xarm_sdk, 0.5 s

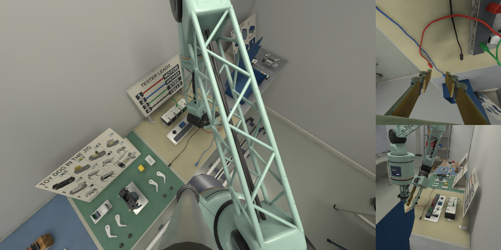R 505 356 99, 66 -17 -73, 41 90 15, 50. Base. Head 42 66. Camera 24 250 940, 30 27 -91, 67 -74 0
arm.set_servo_cartesian([505.4, 355.9, 98.9, 168.3, 41.7, 147.9])
arm.set_gripper_position(241)
base.move(0.0, 0.0, 0.0)
head.move(42.0, 66.1)

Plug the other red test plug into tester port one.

arm.set_servo_cartesian([508.6, 331.5, 76.2, 179.9, 47.1, 153.8])
base.move(-0.1, 0.0, 0.0)
head.move(41.8, 65.9)
